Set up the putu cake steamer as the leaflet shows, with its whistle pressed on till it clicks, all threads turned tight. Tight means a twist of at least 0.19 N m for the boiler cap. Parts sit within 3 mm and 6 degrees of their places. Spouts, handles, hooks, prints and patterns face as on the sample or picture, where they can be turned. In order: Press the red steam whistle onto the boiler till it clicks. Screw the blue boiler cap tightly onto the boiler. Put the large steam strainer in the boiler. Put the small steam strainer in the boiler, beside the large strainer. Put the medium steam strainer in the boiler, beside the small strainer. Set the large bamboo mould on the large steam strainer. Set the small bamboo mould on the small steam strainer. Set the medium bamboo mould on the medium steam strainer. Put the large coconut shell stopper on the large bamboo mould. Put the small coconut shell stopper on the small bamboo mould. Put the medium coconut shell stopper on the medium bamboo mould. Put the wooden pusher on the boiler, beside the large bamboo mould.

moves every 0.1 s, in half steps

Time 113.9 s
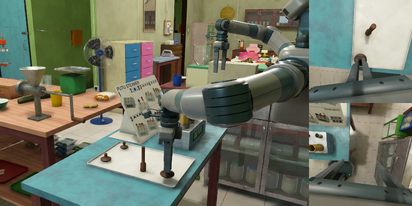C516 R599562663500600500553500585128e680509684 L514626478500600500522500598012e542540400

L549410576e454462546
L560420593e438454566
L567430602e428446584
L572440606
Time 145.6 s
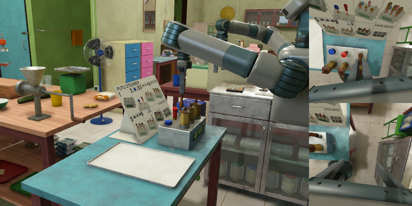C516 R599562663500600500553500585128e680509684 L538584607500600500522500598012e522507524

L504518499
L503524498
L502536496
L502546496
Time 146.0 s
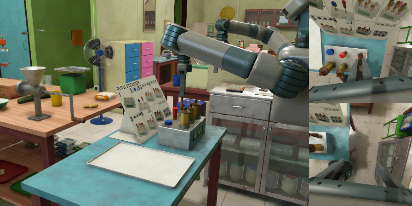C516 R599562663500600500553500585128e680509684 L538589608500600500522500598012e521510525

L500544497
L500534497
L500520497
hold
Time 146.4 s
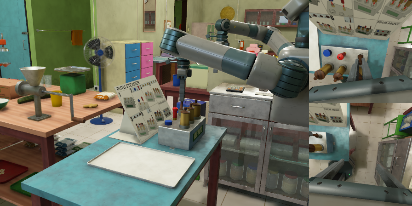C516 R599562663500600500553500585128e680509684 L538595608500600500522500598012e520513525

hold
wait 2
L500500497500500500540
L500500497500500500540
L500500497500500500540
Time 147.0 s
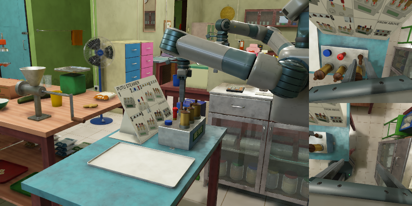C516 R599562663500600500553500585128e680509684 L538595607500600500522500598030e520514525

L502498499500500500515
hold
hold
L500486497
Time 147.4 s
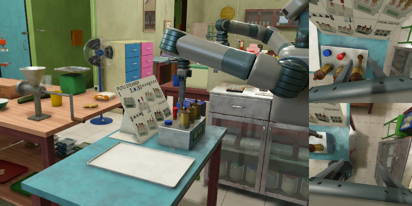C516 R599562663500600500553500585128e680509684 L538595608500600499522500598060e520514525

L500468497
L504440495
L509414493e513452495
L520400487e515444491
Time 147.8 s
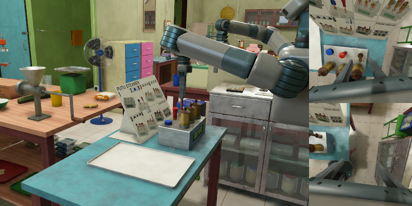C516 R599562663500600500553500585128e680509684 L539587607500600500522500598060e521509525

L534398481e519438488
L535418480
L523450484
L513478490500500500500
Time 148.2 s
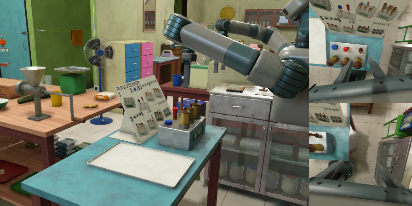C516 R599562663500600500553500585128e680509684 L544573605500600500522500598060e524500522

L504492495
hold
hold
hold
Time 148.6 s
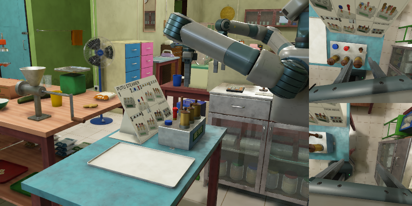C516 R599562663500600500553500585128e680509684 L544573605500600500522500598060e524500522

hold
hold
hold
hold
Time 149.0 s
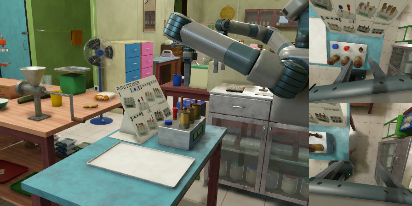C516 R599562663500600500553500585128e680509684 L544573605500600500522500598060e524500522

hold
hold
hold
hold
